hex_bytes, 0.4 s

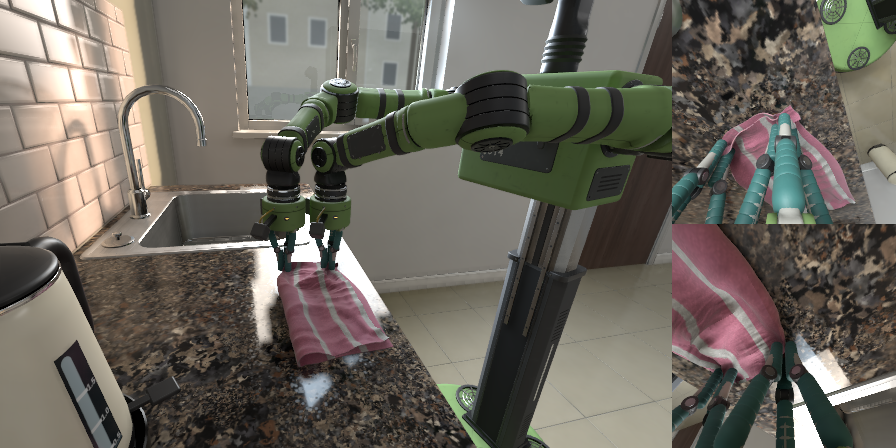R -94 327 605, 0 100 1, -97 0 -25, 4. L -4 328 623, 0 100 0, 97 0 24, 7. Camera 1251, 1 36 93, 100 -4 0

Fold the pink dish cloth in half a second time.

9377F26257FA82F801FFF6DB80E61280391E7F4F51
